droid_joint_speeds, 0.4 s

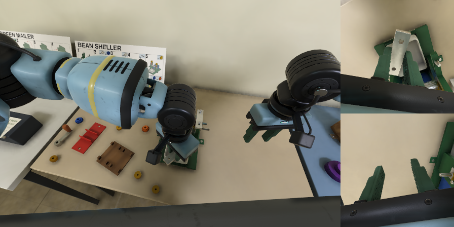R joints 133 63 -108 132 -83 84 -113, 366 -264 988, -1 0 -100, -1 100 0, 46. L joints 120 8 -103 111 93 -77 50, 353 -28 935, 0 0 -100, 79 62 0, 21. Torso joints 440. Base. Head -3 50. Camera 172 -4 1346, 64 -3 -77, -5 -100 0

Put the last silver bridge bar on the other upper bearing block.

[-0.01, 0.00, 0.00, 0.00, 0.00, 0.00, 0.00, 0.58, 0.19, 0.10, 0.13, -0.49, 0.31, -0.18, -0.05, 1.00, 0.001, 0.000, 0.000, 0.000, 0.00, 0.00]
